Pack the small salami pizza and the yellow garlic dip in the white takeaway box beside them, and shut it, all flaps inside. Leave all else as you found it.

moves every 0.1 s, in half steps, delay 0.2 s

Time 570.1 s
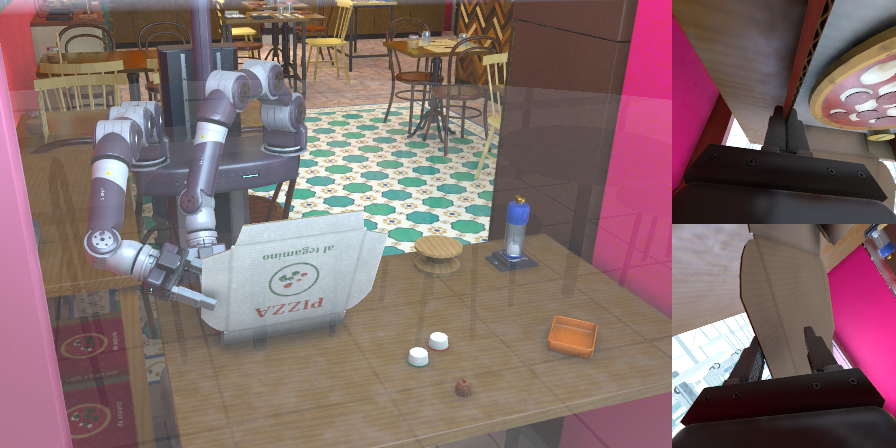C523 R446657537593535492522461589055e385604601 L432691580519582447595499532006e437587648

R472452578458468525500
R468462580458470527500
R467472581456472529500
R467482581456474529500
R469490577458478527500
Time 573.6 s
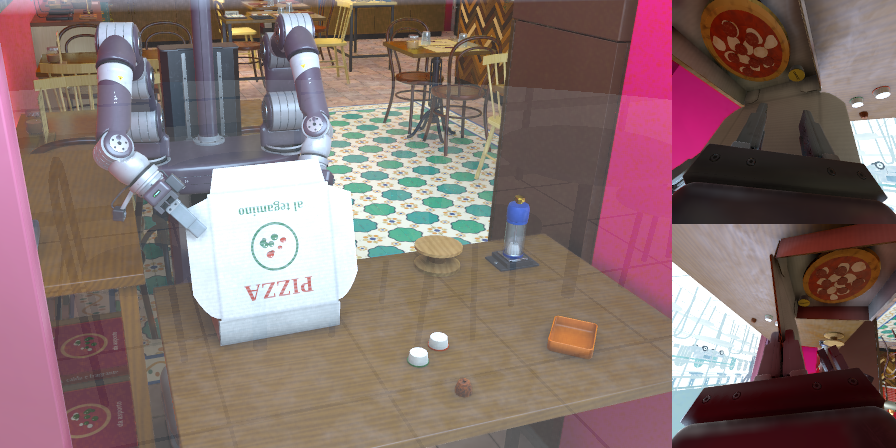C523 R433642566570571493480530593007e384558624 L486653605488582444596496473046e473558683

L601450516479566489500
L588448505479568489500
L564448488480562490500
L542452473482554493500
L520462467488538494500
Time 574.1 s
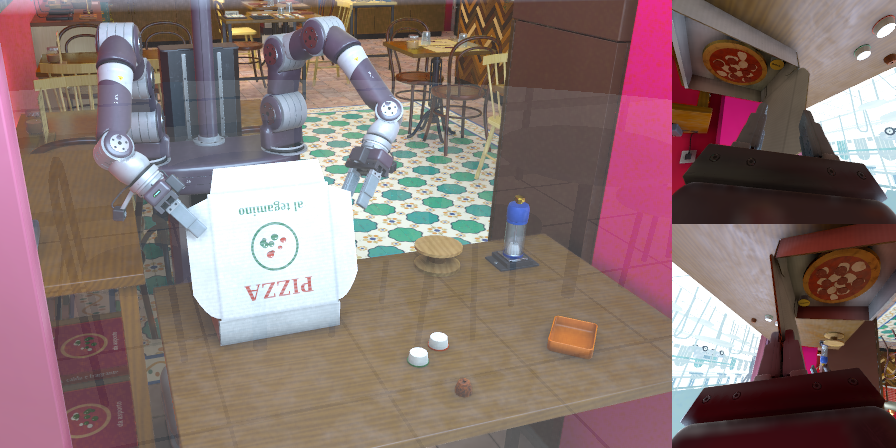C523 R433642566570571493480530593007e384558625 L511640609462574444566479428046e491560684

L505472471492520496500
L498484484496508498500
hold
hold
hold
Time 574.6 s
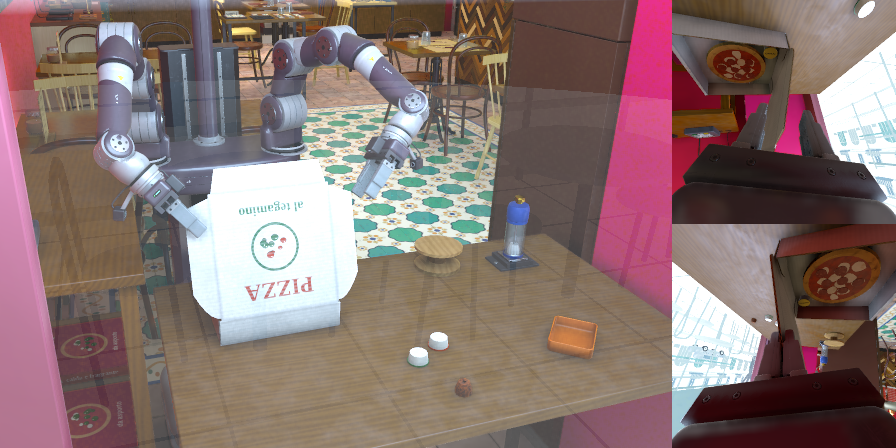C523 R433642566570571493480530593007e384558625 L514633602451571449546471416046e499565677

hold
hold
L497500500
hold
L497498500
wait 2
L494500495500504500500
L486502488502506499500
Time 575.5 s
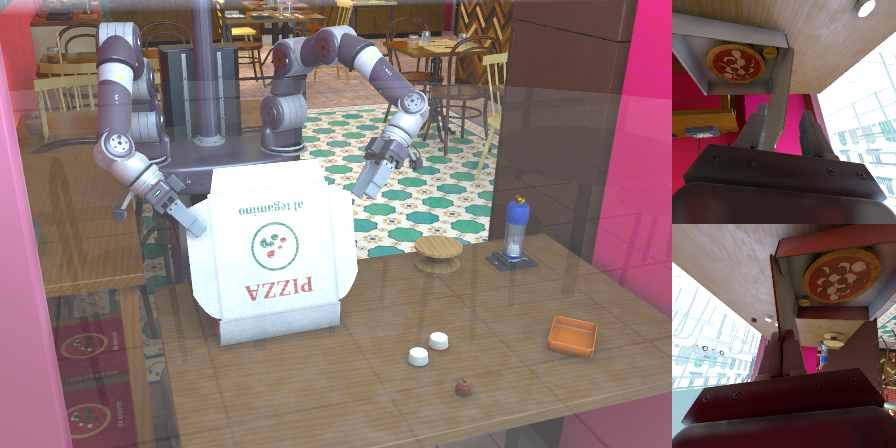C523 R433642566570571493480530593007e384558625 L514633602451571449546471416046e499565677

L478508482500508497500
L472512476500508497500
L466516476499508498500
L464518477
L467520480500502500500
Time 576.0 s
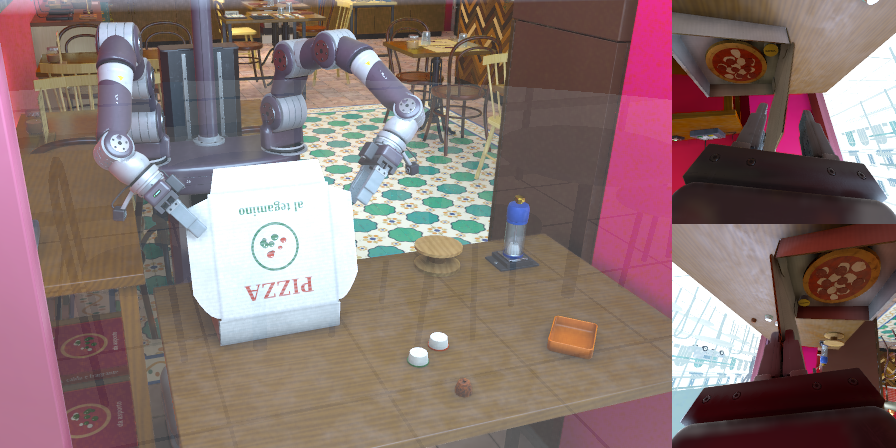C523 R433642566570571493480530593007e384558625 L509635597449572452540471413046e498566674

L471520482
L477514487
L484508492
L492502496
L497500500
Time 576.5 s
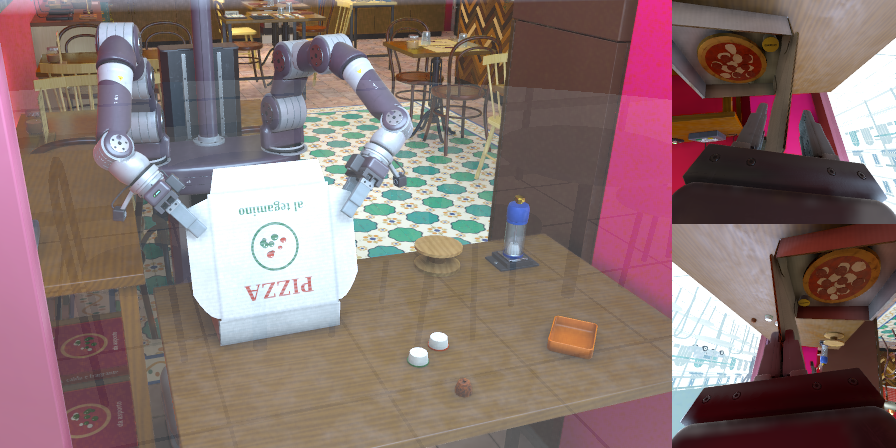C523 R433642566570571493480530593007e384558625 L502640593449572453539471413046e496569670

hold
hold
L498498501500500500461
hold
hold
hold
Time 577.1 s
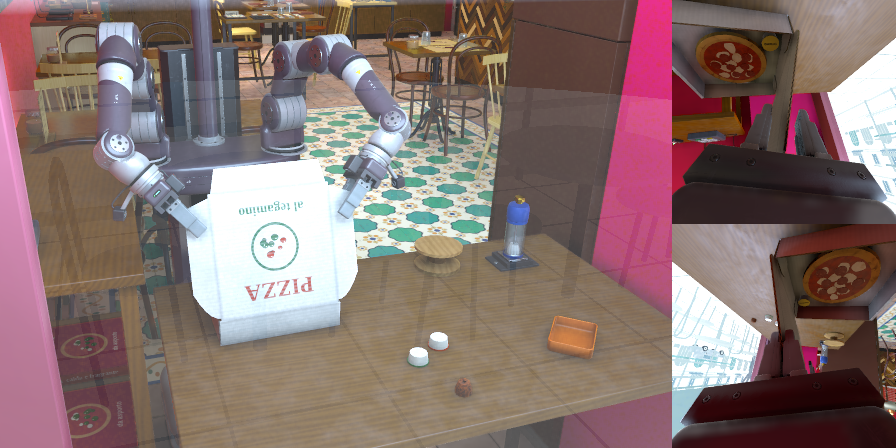C523 R433642566570571493480530593007e384558625 L501641592449572453539471413019e496569670

R500504503502504499500 L498498501498496501500
R500504503502510496500 L497500502500488503500
R498506507502520493500 L495502504496478505500
R499506511504530489500 L492504506496468508500
R498506514505538486500 L491504507494460512500
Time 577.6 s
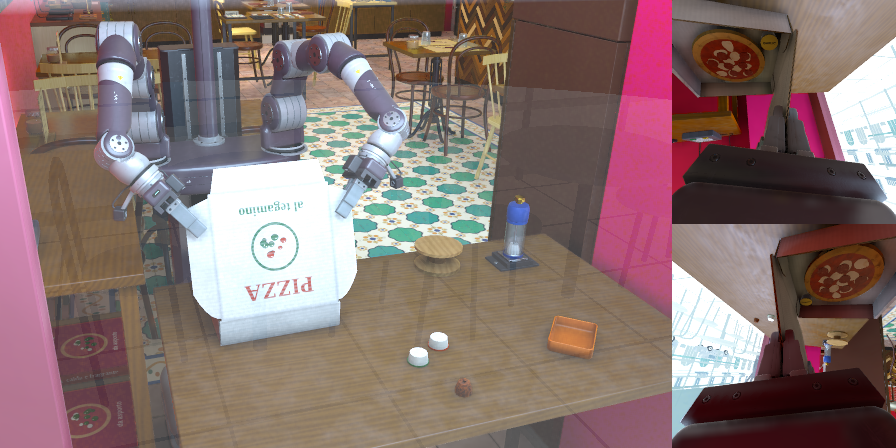C523 R433642566571570490484530594007e384557625 L501641592450571450544470415007e495568670

R500506513503544485500 L488504507494454512500
R501508514505548484500 L486504505493452513500
R501508514505548484500 L486504505494452515500
R504508515505548484500 L485504504494452515500
R504508515506546485500 L485504504494452515500
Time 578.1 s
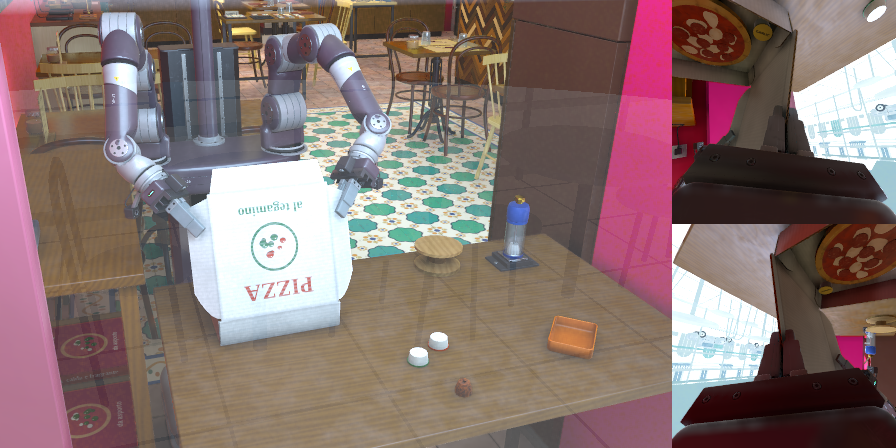C523 R433643569571561465523528593007e383553631 L500642595466562429574472439008e489564679

R505508514506546485500 L485504504492452516500
R505508514506546485500 L485502504491452515500e462496522
R505508514505546484500e518504514 L485502504493452513500e462496519
R505506514505546484500e534504521 L485502504494452515500e464498515
R507506512506546485500e524502512 L486502501492452516500e466500511
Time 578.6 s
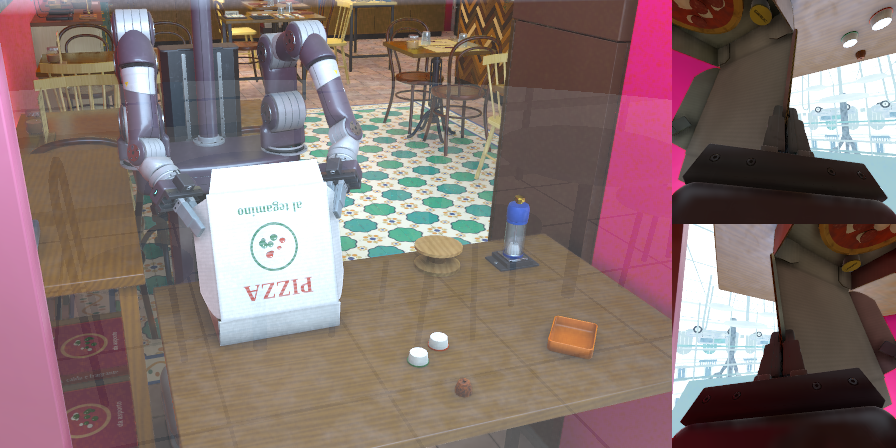C523 R433644572559553439563518576007e388552638 L498643596492553416596481478007e480563686

R509506511505546484500 L487502503492454516500e470500503
R507506509505546484500 L487500500492454516500e474494492
R507506509505544484500e543510520 L487500500494454515500e474490482
R506508511505540484500e539510518 L487502503493456513500e476488473
R502512516502536483500e536516517 L486504508493460513500e477488467
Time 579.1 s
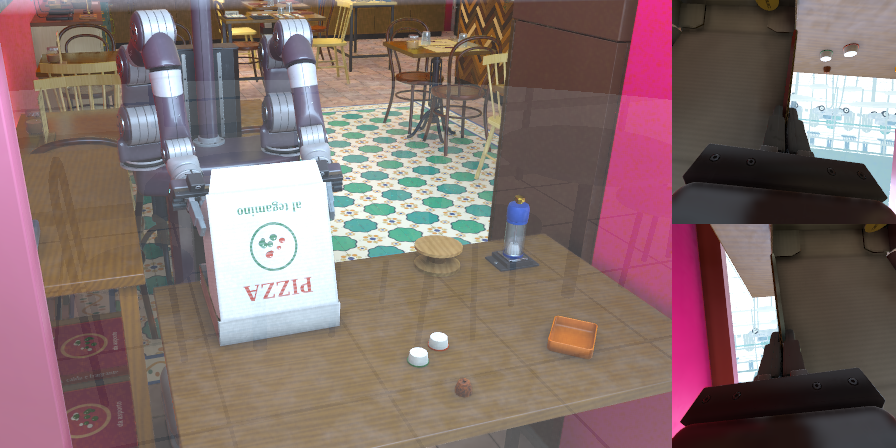C523 R435645574534548419591503540007e399554644 L495644597523548416597497525007e470562687

R498516524500528487500e531518511 L485510514491468512500e480494468
R493524531499516488500e526522505 L484516522491480507500e486498475
R488532537497506492500e523528497 L484524532491492502500e491506479
R486540541495498494500e522534493 L483530536492500499500e496512478
R485546539495496494500e526540488 L484538538493502498500e498520471
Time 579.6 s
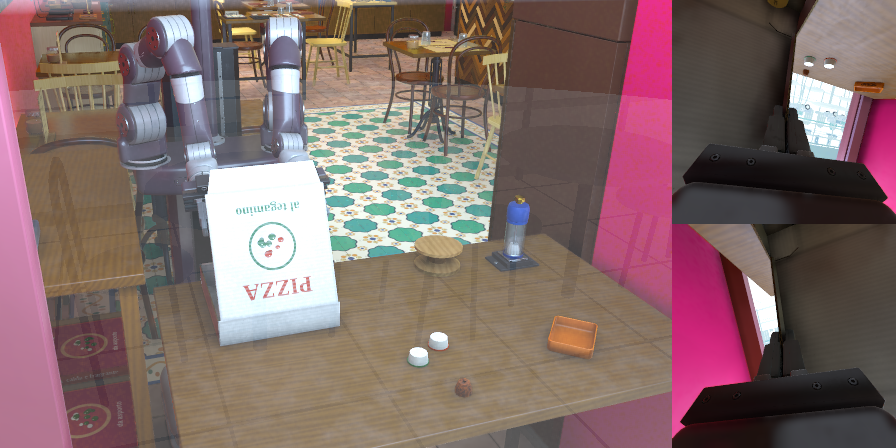C523 R435647580522543412598493521007e406557647 L492646601539544419588508547008e467561681

R484548538495496494500e529546485 L483540536493504498500e498528468
R487548535496496495500 L484542535493504498500
R487550533495496496500 L487546533493504498500
R488548530494496495500 L488544530493504498500
R488548527495494494500 L488544527493504498500
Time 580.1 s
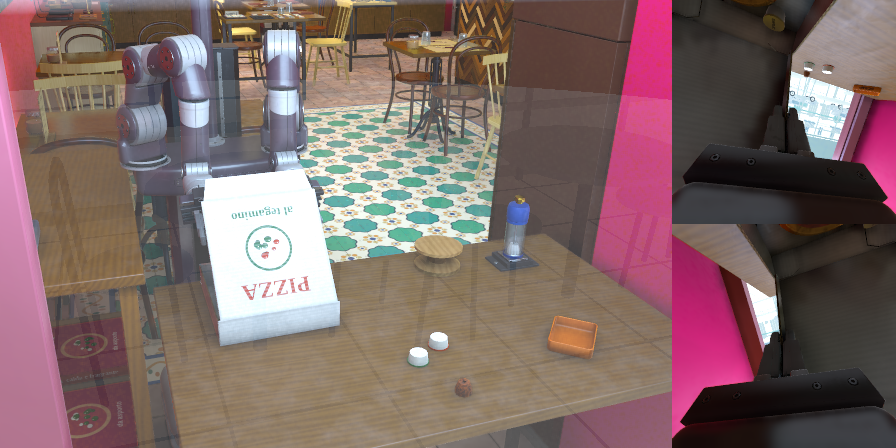C523 R431658589526535410597491524007e413567645 L489656611537535414590510543008e466567675

R490542523496496495500 L490536520494502499500
R492532516 L493528513497502500500
R496520511502498499500 L495516506
L497506502502500499500
hold
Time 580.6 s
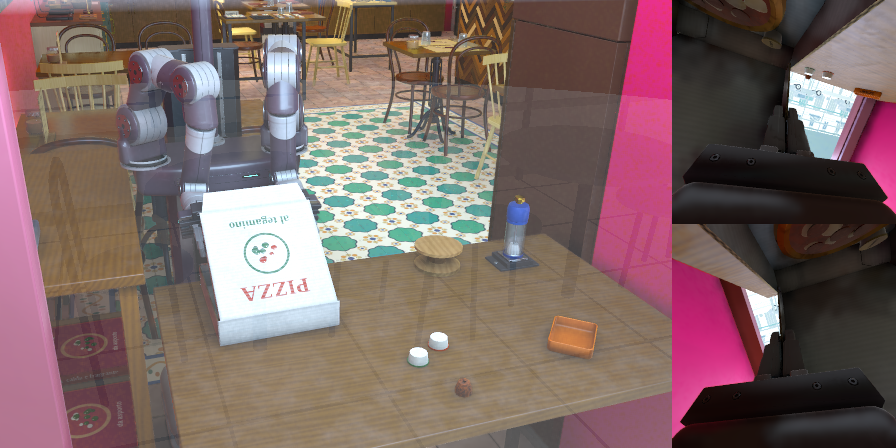C523 R429667594529529409596491527007e419582642 L487665617535529411591511540007e466580669

hold
R498502501502498499529 L499498498501500502529
hold
L499498498502498499500
hold
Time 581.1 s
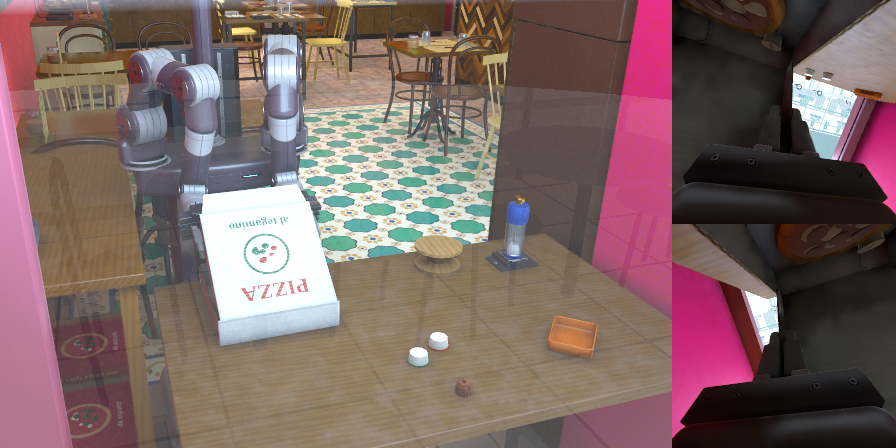C523 R429668595530529409595490528025e419583642 L487666617535529411591511539031e466581669

R500498503503500500500 L498498501
R498504507508500504500 L496504505507502502500
R496512511513498507500 L496514511518504504500
R492522519524496514500 L495526519531506507500
R490530526536494520500 L494534528542508508500
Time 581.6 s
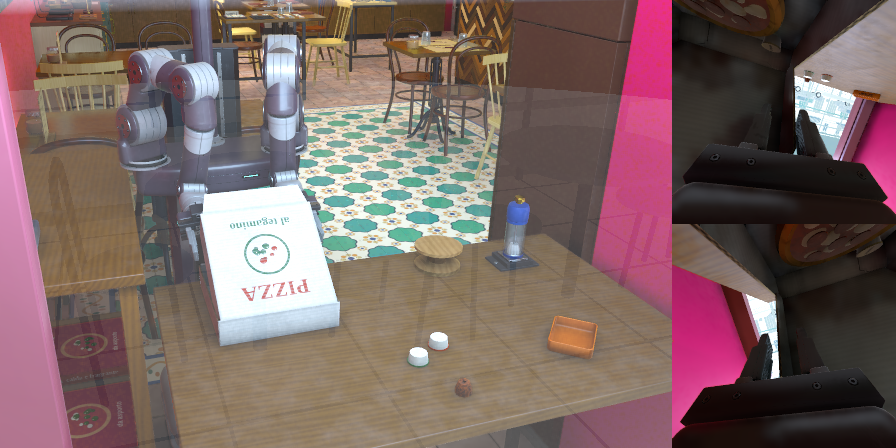C523 R429669595530533410595490528036e419582642 L486667617535533412591510540036e466580669

R488536530541492524500 L493538536547508509500
R482538532543492523500 L497538538549508508500
R471532525536494520500 L510530535542508508500
R461520512528496516500 L529520534531506507500
R452508497517496509500 L549508528518508504500
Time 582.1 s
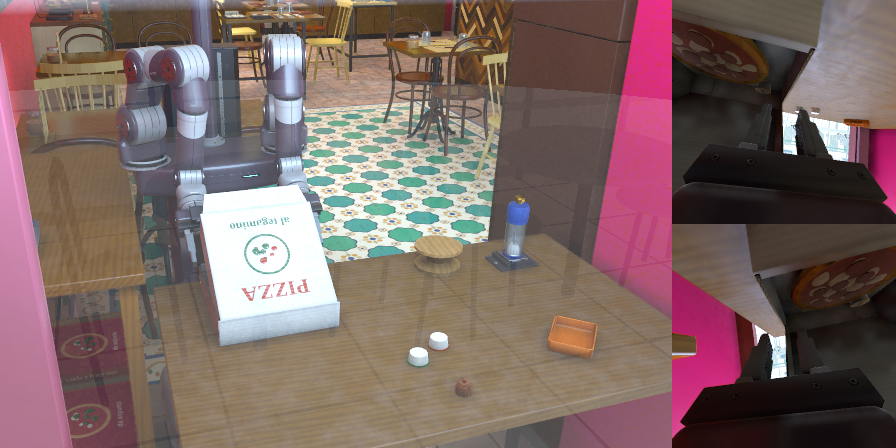C523 R426677602526564428595498532036e414572642 L485676625526565429594501535036e469571671

R449492486506494505500 L565498518508514501500
R455466481498488504500 L574484498506530498500
R467442480495480506500 L573474476508546497500
R487416480491470507500 L558466447509558495500
R504402482487460510500 L540464424511564494500
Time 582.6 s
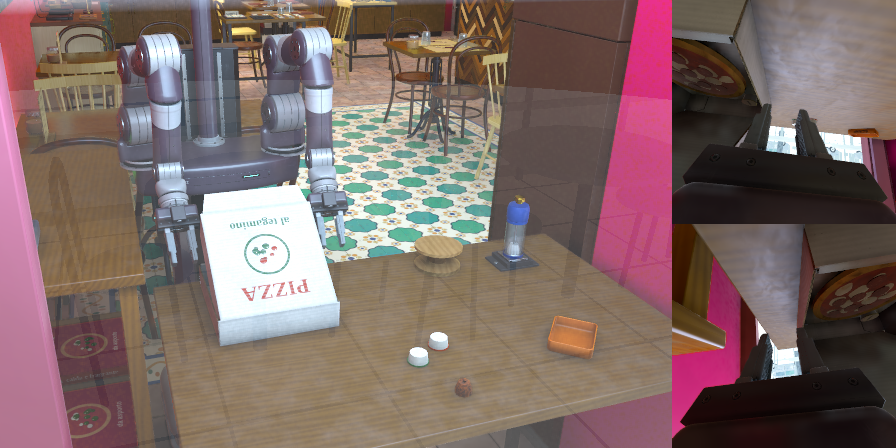C523 R414675599526572436592502539036e401565637 L500676628513575435598499519036e484566677

R517398487484450512500 L519466404511564494500
R528402491483444513500 L501470393511562494500
R544410499481440515500 L483474387511558494500
R559420507479436516500 L472478385509554495500
R570438519479432516500 L463484387508548497500
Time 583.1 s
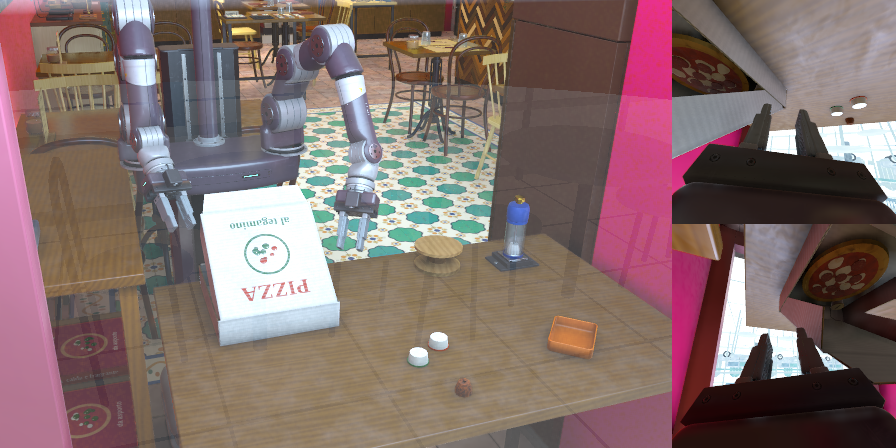C523 R417650596544568442567518572036e385547651 L508668604483581443593495464036e497563669

R579452527479432516500 L454490389508544497500
R585468538479432516500 L447498389506536498500
R590478547479432516500 L443508390503528500500
R584488553481434515500 L438520397500516500500
R577494554484440512500 L432532403500508500500
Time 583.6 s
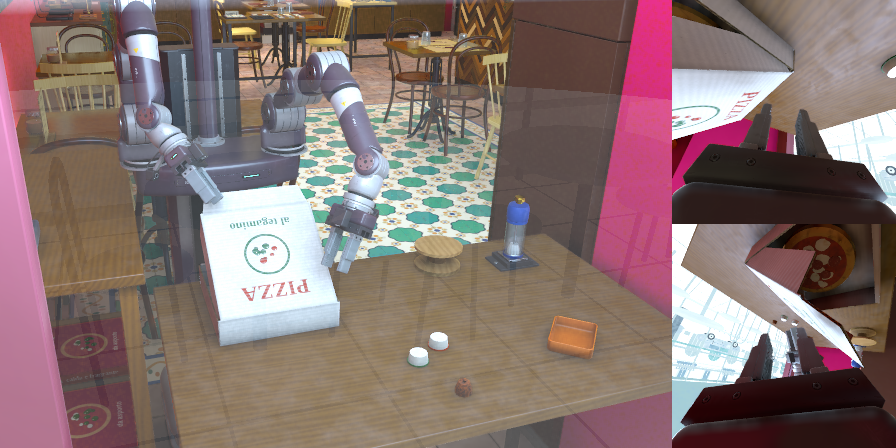C523 R436637601562568461513541591036e383541660 L498666574466585460573497432036e494576651

R558498546489454509500 L426550421
R539500533492468506500 L424568438
R520498520497482502500 L429578464
R509498511 L437580488
L451564505
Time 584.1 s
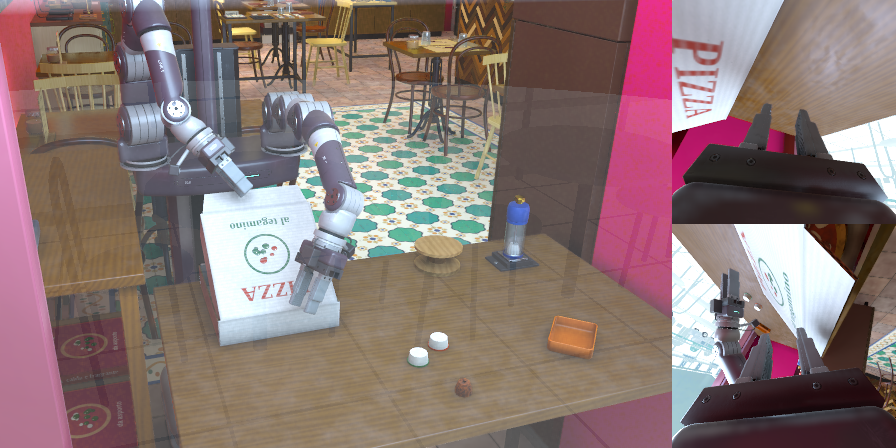C523 R451636611567571479472550582036e388540659 L481679553464586463569497428036e486601637

L465544517
L479522519
L488510514
L495500506
hold
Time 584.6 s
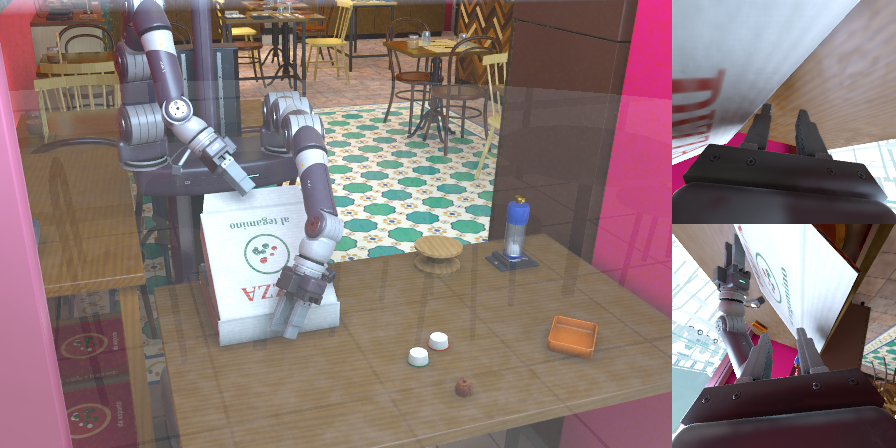C523 R452636612568571481471550582036e388540659 L473692555464585462569497428036e481609635

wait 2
R500504510501500502464 L498498504
R499510521504502505500
R499520534509502508500
R497530542513502513500 L499498506
R494542545517504515500
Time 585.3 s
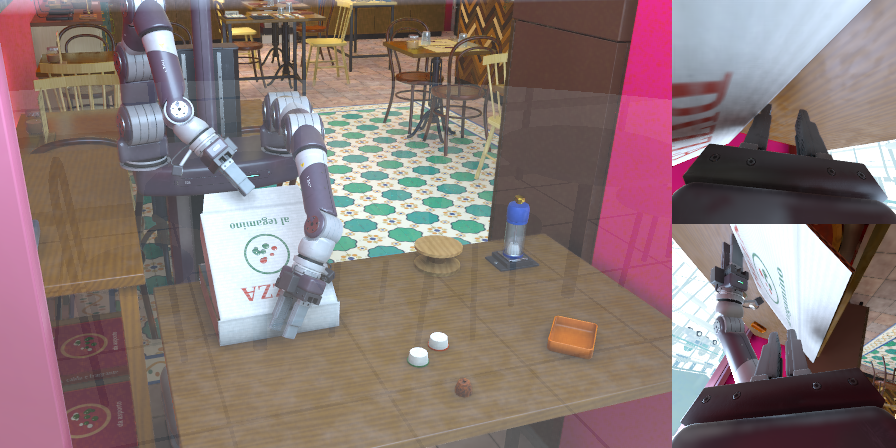C523 R452637613567572481471548582000e389540660 L472692555464585462569497428036e481608635

R490552543519504518500
R489558539520504520500
R490560533520504522500
R489560529519504521500
R491556525516502518500
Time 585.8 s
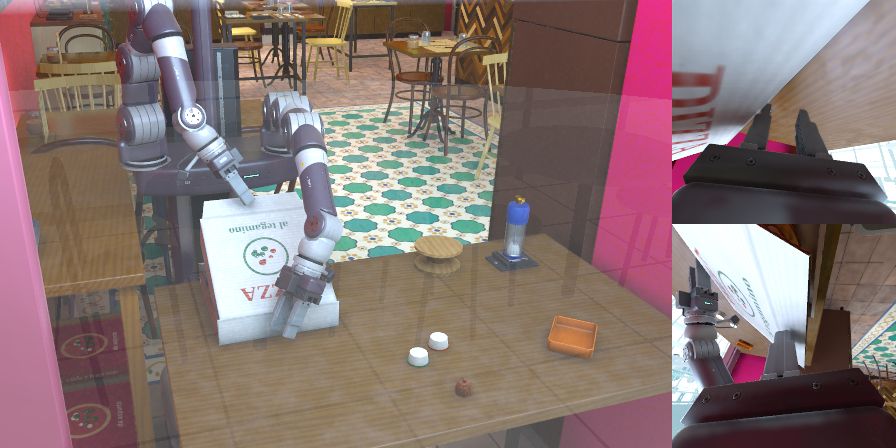C523 R451649623555583491468531589000e394542657 L472692555464585462569497428036e481608635

R492542519513502513500
R494526515509500508500
R494508515506500505500
R493492518505500504500
R489484529505500504500
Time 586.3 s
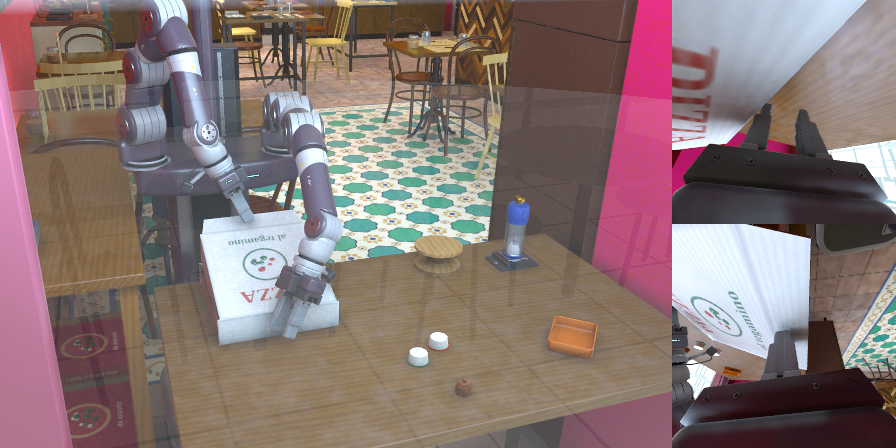C523 R449662628543590501467515593000e403547651 L472692555464585462569497428036e481607635

R485482539506500505500
R483488546509500508500
R483498546510500510500
R487514535510500510500
R491528525509500508500 L498498501
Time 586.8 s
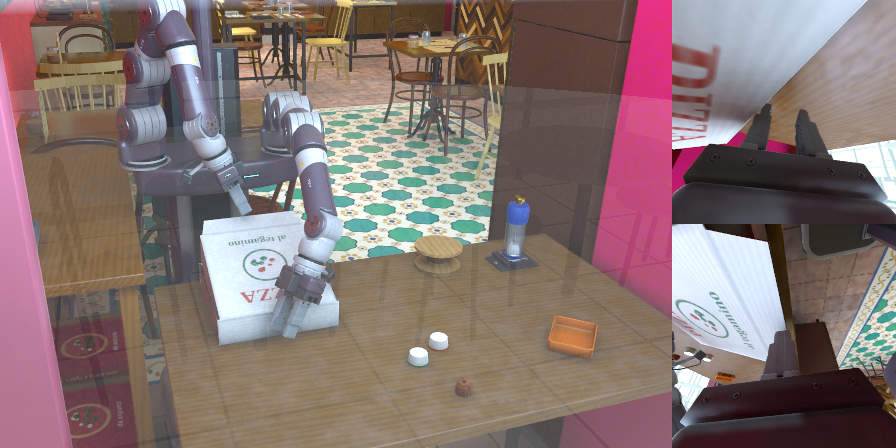C523 R446659636539592506467508594000e400543655 L472692555464585462569497428036e481607635

R498536507506500505500
R502538493502500503500
R505534484497500502500
R507528477492500499500
R510524474488500494500
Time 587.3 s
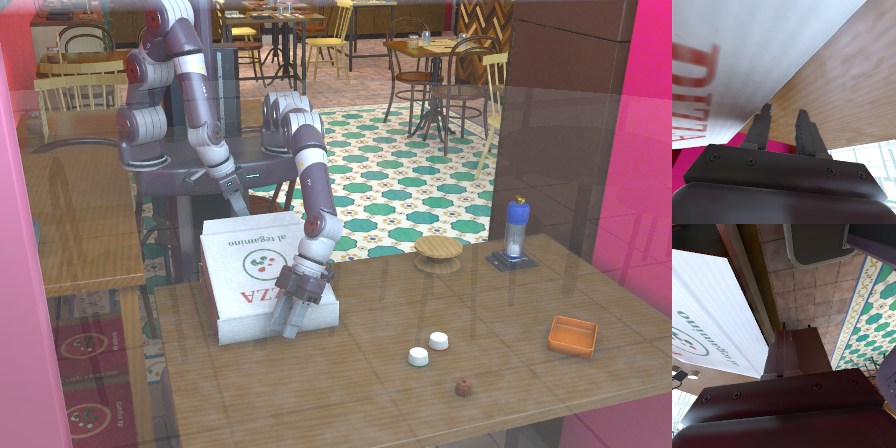C523 R445666640533594512466500594000e406547652 L472692555464585462569497428036e481608635

R513526467484500492500
R515528461481500492500
R520528454478500492500
R517528459478500492500
R515522461477500493500
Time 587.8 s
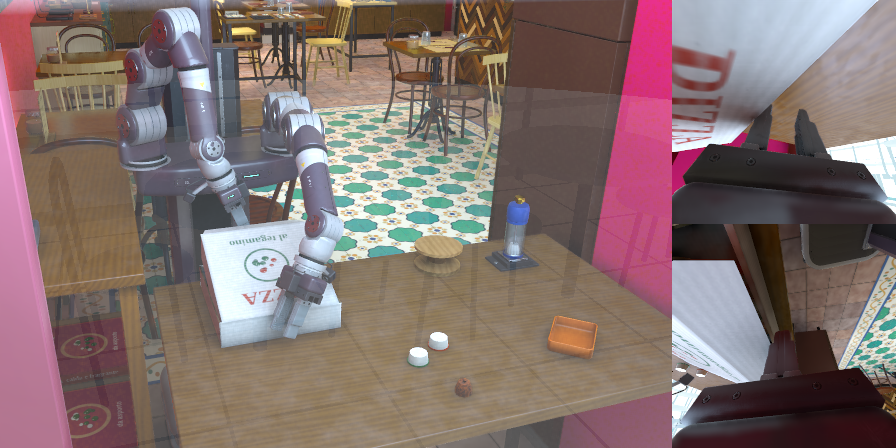C523 R447674634536593503467510594000e409553648 L473691554464585461569496428035e481608635

R513514465479500493500 L496502508500500500500
R510508470484500495500
R507506477489500496500
R506504485493500498500
R503502498499498498500
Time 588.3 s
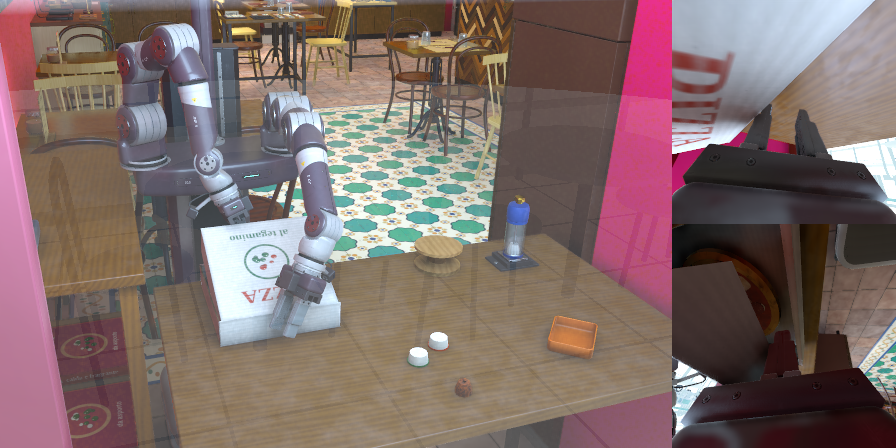C523 R450679625541590487468527591000e407562650 L473691555464585461569496428035e481607635

R499500511504498499500
R492498529508498501500
R486492544512498503500
R482482552514498505500
R480474556514500505500
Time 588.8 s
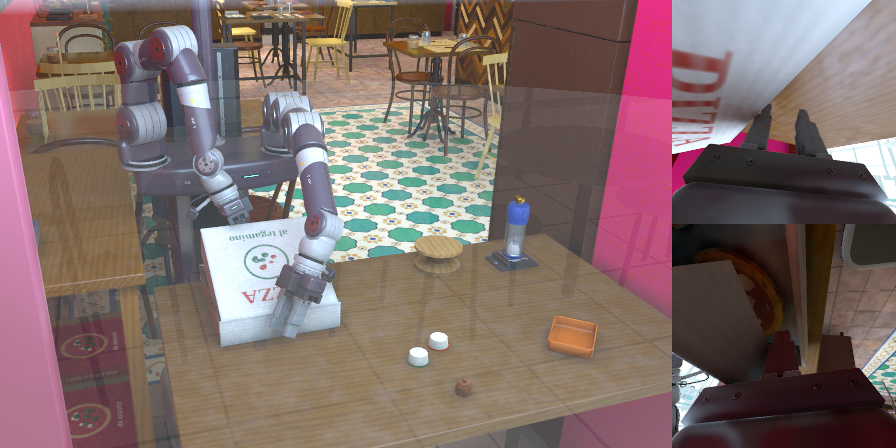C523 R450679625541590486468529590000e406562652 L473691555464585462569496428035e481607636

R480464553514500505500e481464525
R483454546514500505500e470462530
R486446534511500504500
R490446523508500504500
R496452508507498502500
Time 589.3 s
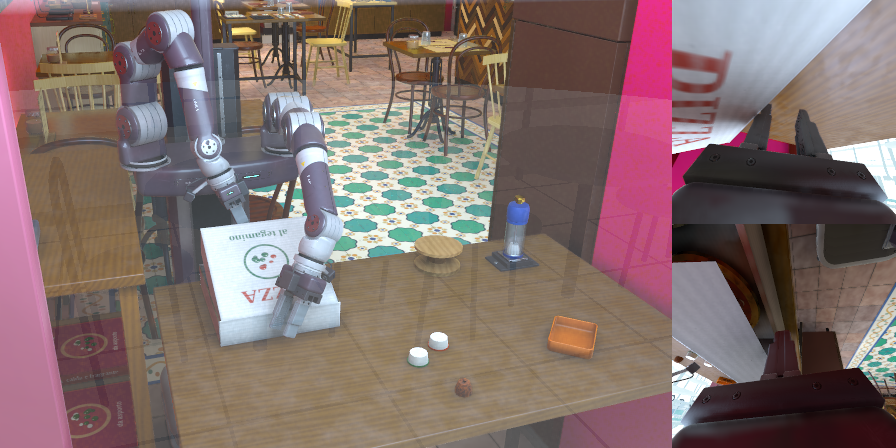C523 R446671637538592495467518593000e403554657 L472691555464585462569497428036e481607636

R500458500
R500468497
R500476497
hold
hold
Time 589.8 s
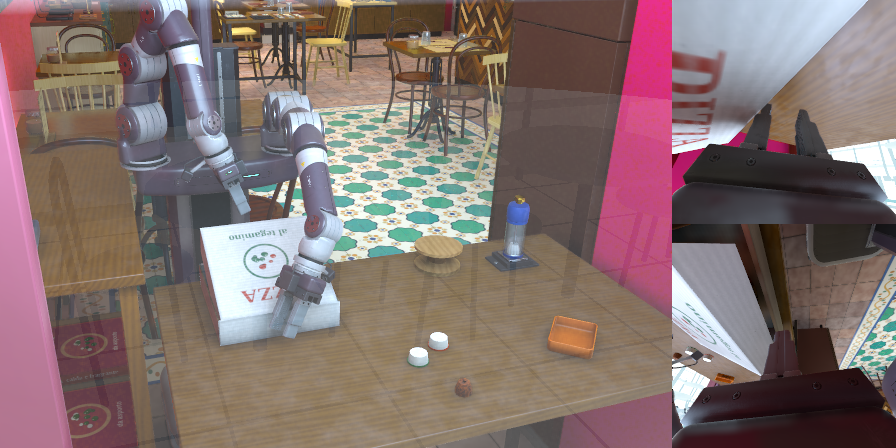C523 R446660639537593499467514593000e400543659 L472692555464585462569497428036e481607635

hold
hold
R501498494500500500540
R505496484500500500540
R511494469500502500540
R515492458500502500540
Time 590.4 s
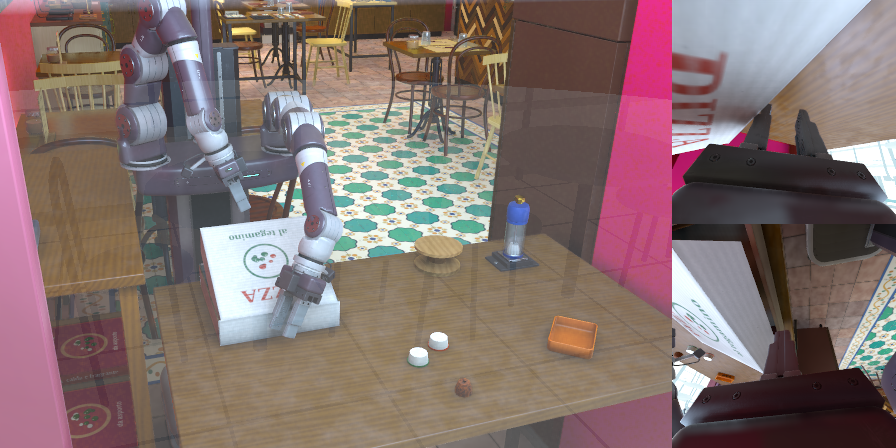C523 R446658638537593499466514593000e400542659 L472692555464585462569497428036e481607635

R518496451501500502540
R518500448504500502526
R518510451507500502500
R515518458507500502500
R513524467505500504500
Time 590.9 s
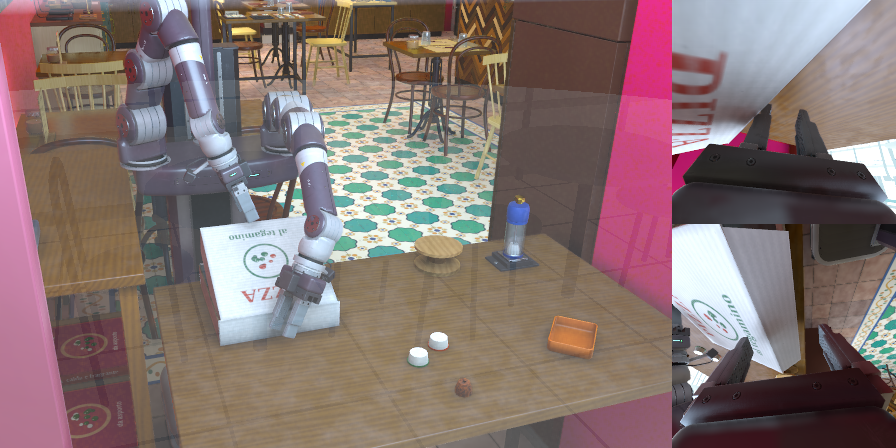C523 R450658626536593501467512594094e402544652 L472692555464585462569497428036e481607635

R509526473504500502500
R508528478500500500500
R507530482495502496500
R506532488489502496500
R504534492486500495500
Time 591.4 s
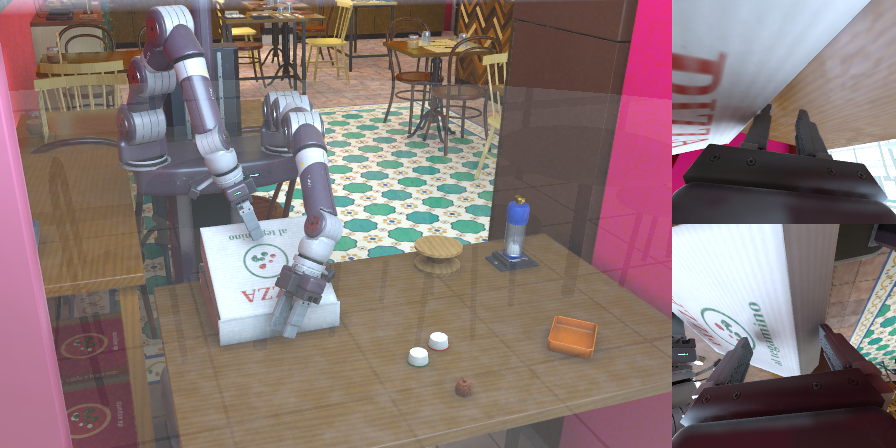C523 R453664617534594506466506594094e408551643 L472692555464585462569497428036e481607635

R504536495485500494500
R502538499485500494500
R500538500488500497500
R498536501490500497500
R498532501496500498500
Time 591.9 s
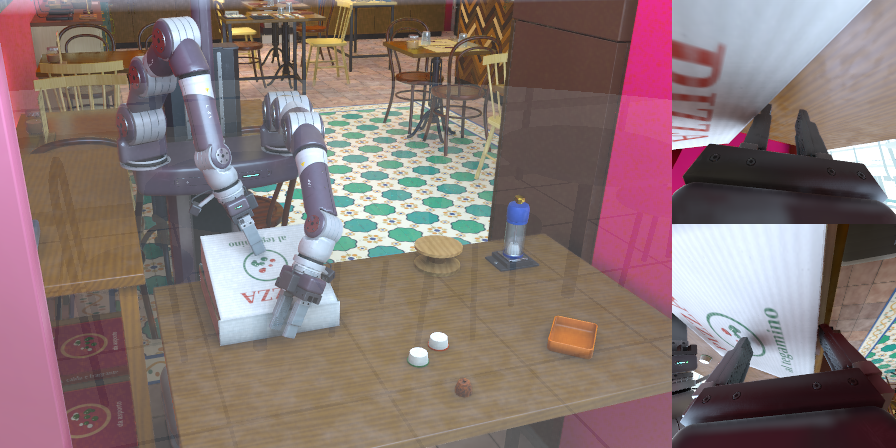C523 R454675616538592496467518593094e412559640 L472692555464585462569497428036e481607635

R498528501500500500500
R500522500504500502500
R500516500e502518493 Le500498500
hold
hold
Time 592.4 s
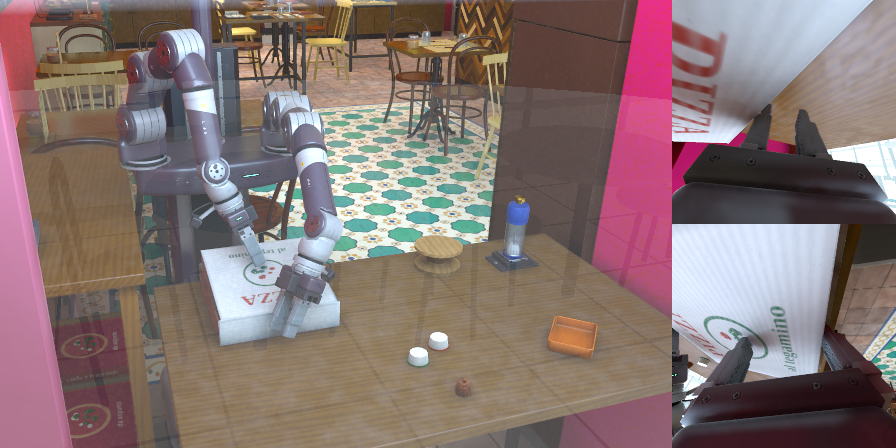C523 R454681616538592494467520592094e414563639 L472692555464585462569496428036e481607635

hold
R498498504499500498500
R496496511496500498500
R492492522496500498500
R489488529
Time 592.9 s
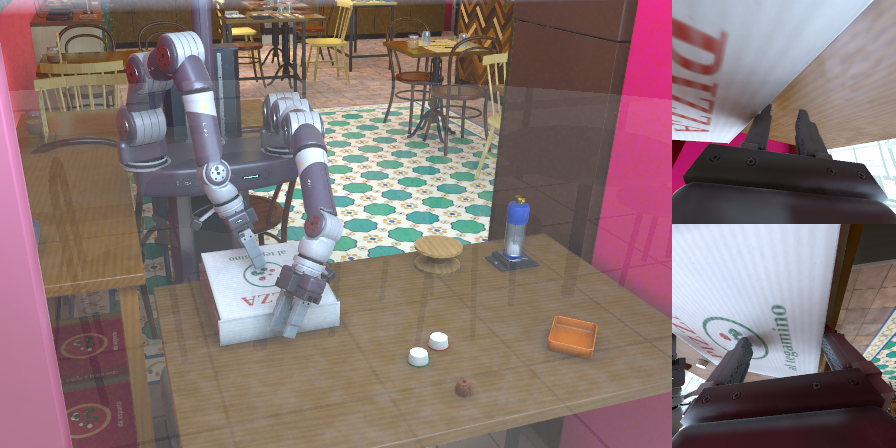C523 R454682616538592494467520592094e413564639 L472692555464585462569497428036e481607635

R489496529507500502500
R493506523518500507500
R495520514525500509500
R497526510525500509500
R498526507521500507500
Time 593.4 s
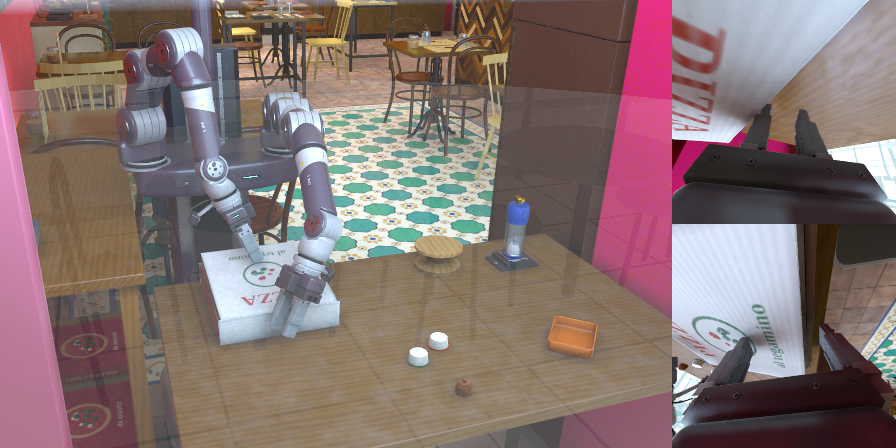C523 R452681622537593497467516593094e412563641 L472692555464585462569497428036e481607635

R498520507515500506500
hold
hold
R496504505
hold
